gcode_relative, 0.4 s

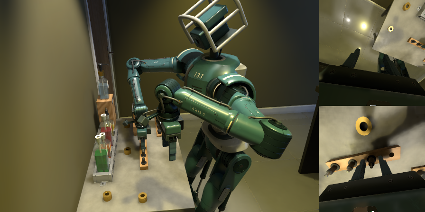R 353 -105 43, 0 0 -100, -17 -99 0, 38. L 337 344 327, 0 0 -100, 0 -100 0, 68. Base. Camera 516 990 821, -21 -87 -45, -97 25 -3

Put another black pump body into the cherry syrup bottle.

T1 G91 G1 X0.4 Y0.9 Z0.0 A0.0 B0.0 C0.0 S1.2
